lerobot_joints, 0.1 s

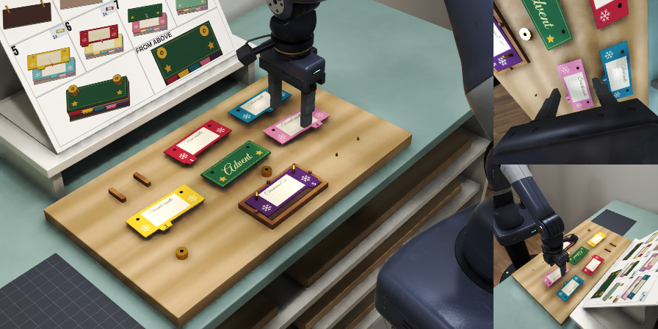R joints -6 42 88 -1 50 88, 518 43 73, 1 -1 -100, 99 13 1, 64. Torso joints 539. Camera -330 701 843, 64 -43 -64, -57 -82 -2
{"j1.pos": -5.5, "j2.pos": 41.6, "j3.pos": 88.3, "j4.pos": -0.5, "j5.pos": 49.6, "j6.pos": 88.2, "grip.pos": 58, "t1.pos": 538.8}

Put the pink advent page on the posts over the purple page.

{"j1.pos": -5.6, "j2.pos": 42.0, "j3.pos": 88.5, "j4.pos": -0.6, "j5.pos": 49.1, "j6.pos": 88.2, "grip.pos": 58, "t1.pos": 538.7}
